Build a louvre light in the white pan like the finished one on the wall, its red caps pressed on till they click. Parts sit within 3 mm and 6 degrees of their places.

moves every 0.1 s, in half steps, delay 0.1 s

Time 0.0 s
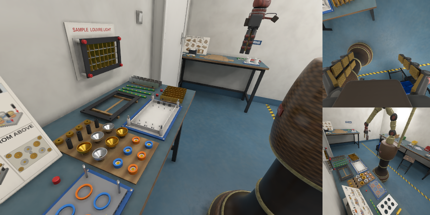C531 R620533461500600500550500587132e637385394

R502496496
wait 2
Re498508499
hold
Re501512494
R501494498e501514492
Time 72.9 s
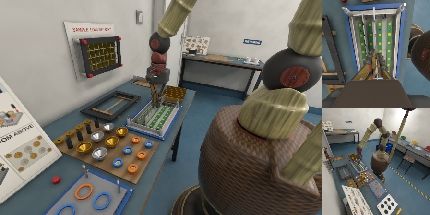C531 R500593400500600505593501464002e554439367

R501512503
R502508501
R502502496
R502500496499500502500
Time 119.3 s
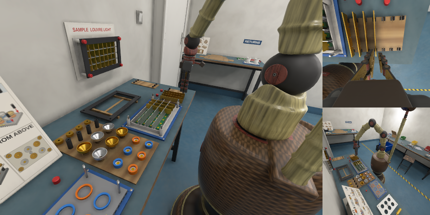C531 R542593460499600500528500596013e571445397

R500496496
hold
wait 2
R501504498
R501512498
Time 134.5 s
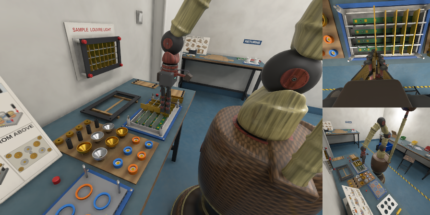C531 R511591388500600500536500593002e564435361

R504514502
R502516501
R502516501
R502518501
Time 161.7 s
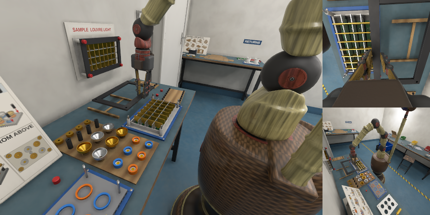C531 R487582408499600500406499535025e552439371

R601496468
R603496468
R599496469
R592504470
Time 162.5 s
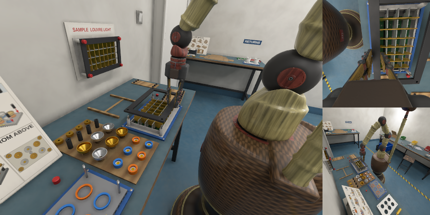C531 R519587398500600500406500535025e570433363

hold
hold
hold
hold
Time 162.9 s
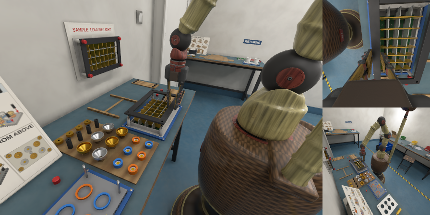C531 R520588398500600500406500535025e569434363

hold
R500500500499502502500
R502506501
R502508501
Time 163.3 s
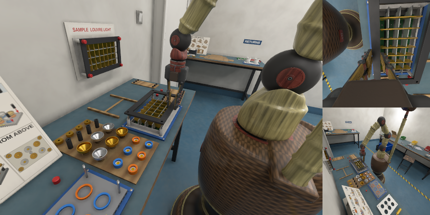C531 R519589398500600500407500536025e569434364

R502508501501500503500
R503508499
R503510499
R502510501
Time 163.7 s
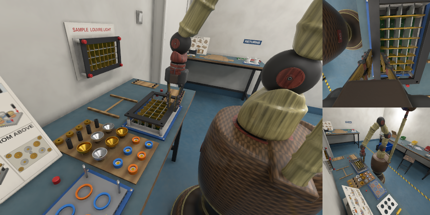C531 R519592398499600500407499536025e567435365

R502512501
R502512501
R503510499
hold
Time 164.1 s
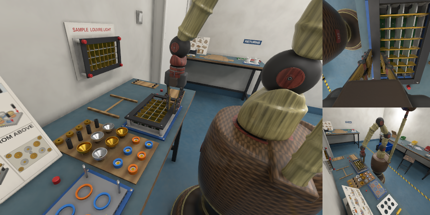C531 R519595398499600500407499536025e565437366

Re506512496
R502496501
hold
R502498501500500500511
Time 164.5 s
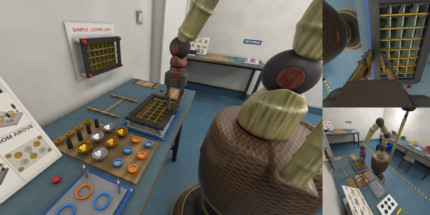C531 R519595398499600500407499536025e565437366

hold
hold
hold
hold
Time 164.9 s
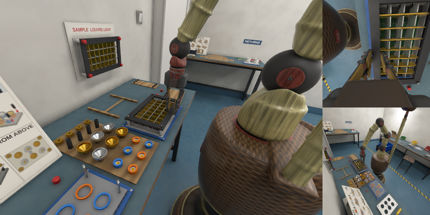C531 R519595398499600500407499536032e565437366

hold
R503496499
R503484499
R501468503500502500490
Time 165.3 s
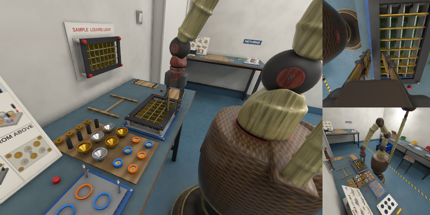C531 R519594398499600500407499536036e566437365

R499448513500504500500
R494440528500510500500
R483458558500520500500
R474482589498530499500
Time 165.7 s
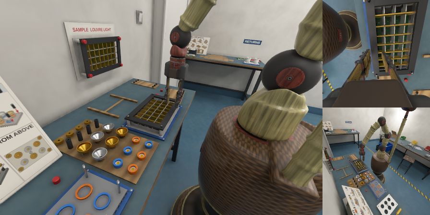C531 R518584404499600500410499543031e570434364

R470498605498536499500
R469498606500538500500
R471498601502538501500
R471496601504536502500
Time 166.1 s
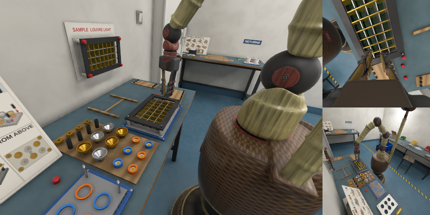C531 R510584426499600499425500566026e562438377

R471496601503536499500
R471498603503536499500
R470504600502536501500
R472512595502534501500
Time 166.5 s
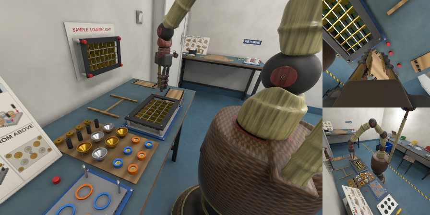C531 R504584449499600499446501584026e555445391

R479536574502528501500
R486556548502518501500
R495554522504510502500
R500536504
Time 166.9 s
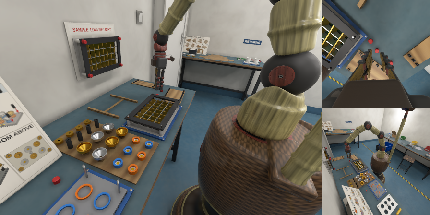C531 R500594461499600499459501591026e549454401

R502516496
hold
hold
hold
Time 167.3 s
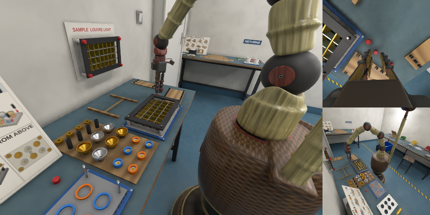C531 R500597461499600500459499591026e549455402

hold
hold
R500496496
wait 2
R501496498
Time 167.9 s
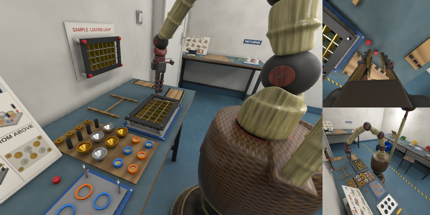C531 R500597460499600500459499591026e549455402

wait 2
R502508496501500498500
R502522496
R502530496
R501528498500498500500
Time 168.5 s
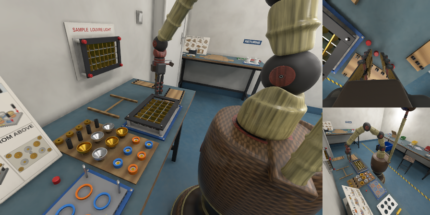C531 R500601460500600500459500591026e547457403

R501516498
R501502498500500500500
hold
R503498497500500500474
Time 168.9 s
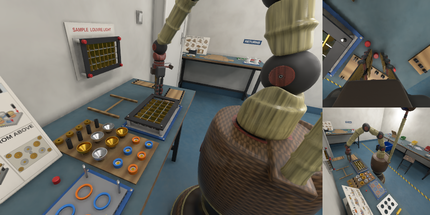C531 R500603460500600500459500591026e546459404

hold
R501498498
hold
hold
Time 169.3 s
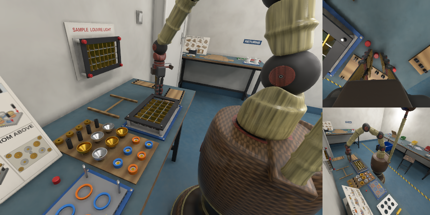C531 R500604460500600500458500591017e546459404

hold
hold
hold
R501494498
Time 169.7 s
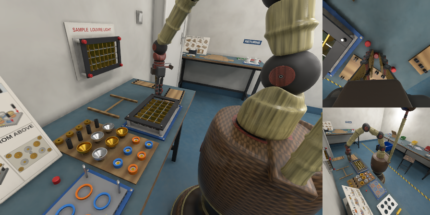C531 R500604460500600500458500591016e546459404

R501482498
R501468498
R501446498
R501426494
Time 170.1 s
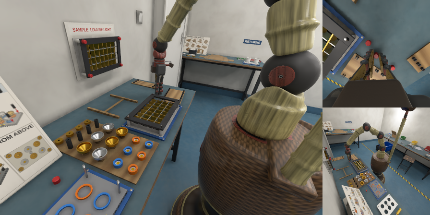C531 R500598460500600500458500591015e548456402

R501414477500504500500
R503416453500508500500
R503444423500512500500
R504474401498514499500
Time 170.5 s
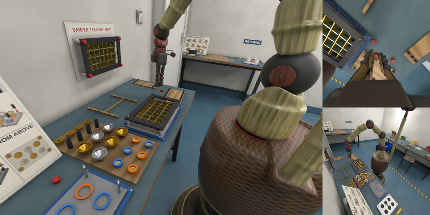C531 R500582451499600501463499593015e554445390

R506494391498516499500
R504496391498518499500
R506498391498518499500
R506498391498516499500
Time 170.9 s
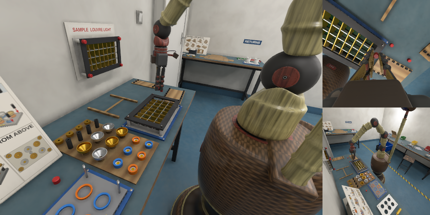C531 R501581428500600501476499597015e558439378

R506498391497516501500
R505498393497516501500
R506498391498516499500
R506498391498518499500
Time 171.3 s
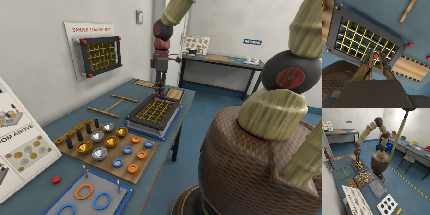C531 R502581404500600501487499599015e562435366

R505498393499518502500
R505498393497516501500
R506498391497516501500
R507500394497516501500
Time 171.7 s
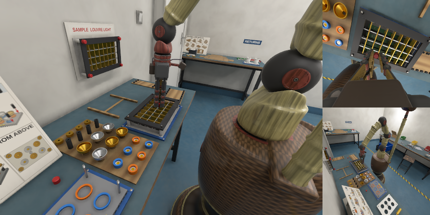C531 R503581381500600502500498600015e567433356

R505504402497516501500
R504508415496514500500
R504518445496508500500
R504524476497504501500
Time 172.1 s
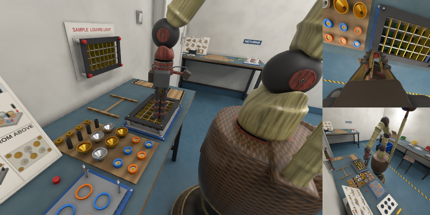C531 R504584364500600501509499600015e568433351

R502516494
hold
hold
R503498499
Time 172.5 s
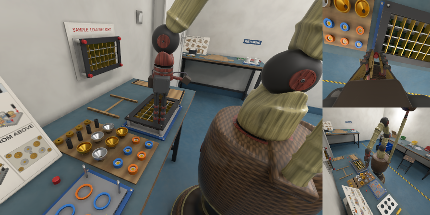C531 R504586363499600501510500599015e566433351

hold
R506502501
R511506500498500499500
R515508500
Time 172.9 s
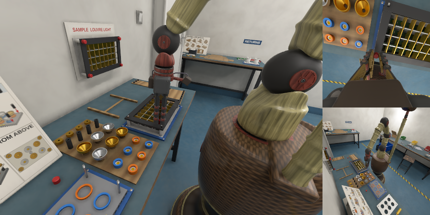C531 R505587363500600500510500599015e566434351

R513508499
R509510500
R504510500
R502510501
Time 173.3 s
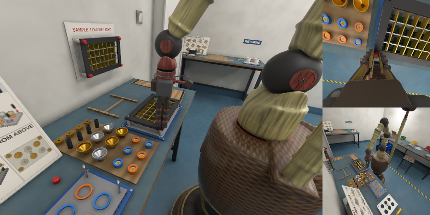C531 R507590362500600500510500599015e565435352

R502510501
hold
hold
hold
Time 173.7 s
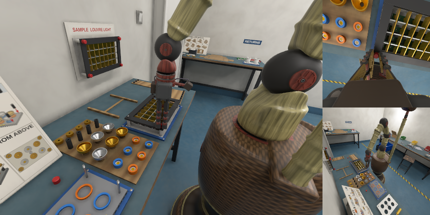C531 R507591363500600500510500599015e563435352

hold
R502500501498500499510
R502500501498500499507
hold
hold
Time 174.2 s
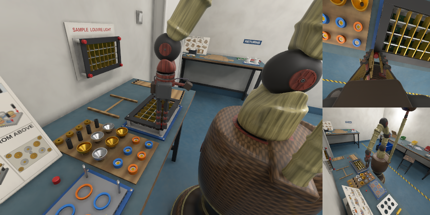C531 R507591363500600499510501599015e563435352

hold
R503498499
hold
hold
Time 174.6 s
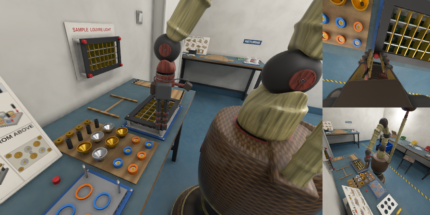C531 R507592362500600499510501599023e563435352

R502494501
R502488501502500501500
R502484501
R503482499
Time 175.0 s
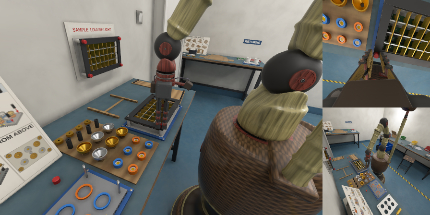C531 R506590362500600500510500599023e564435352

R502486501
R502492501
R502496501
R502496501499500502477
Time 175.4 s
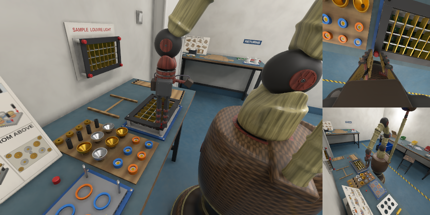C531 R507589362500600500510500599023e566434351

hold
hold
hold
hold
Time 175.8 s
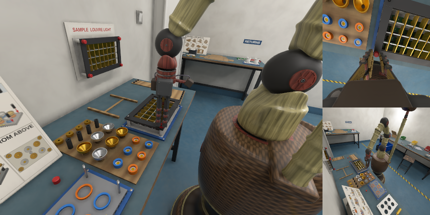C531 R507588362499600500510500599012e566434351

hold
hold
hold
R503500499
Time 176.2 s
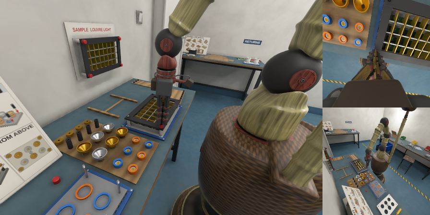C531 R506588362499600500510500599000e566434351

R502508501
R502516501
R502520501
R504528502
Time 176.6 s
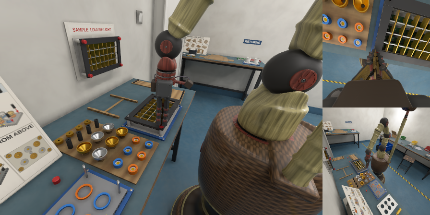C531 R506590362499600500510500599000e564435352

hold
R503528499
hold
hold
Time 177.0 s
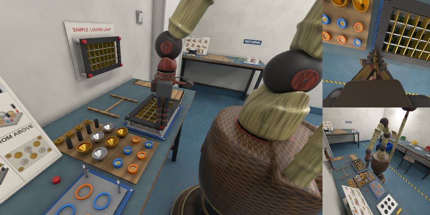C531 R506590362499600500510500599000e564435352

R502512501500500500500
R501494498500500500520
R492468492500504500500
R479446482500510500500
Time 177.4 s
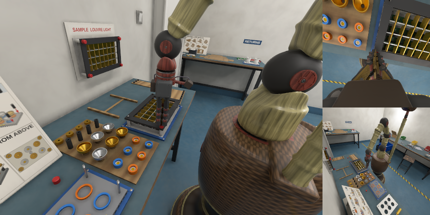C531 R505588362500600500512500599000e566434351

R452454464499520502500
R428480445499530502500
R412496436500536500500
R410500435500536500500
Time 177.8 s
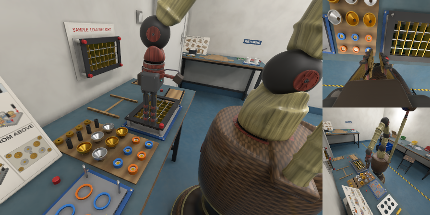C531 R491582351500600501531499595026e560434348

R410498435499536502500
R413496434499536502500
R413496434497538501500
R412498436497538503500
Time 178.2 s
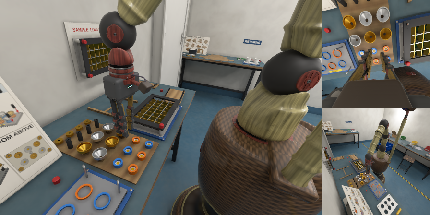C531 R472582337500600501556499583026e546439342

R410498435498536504500
R412498436499536502500
R410498435499536502500
R412498436499536502500
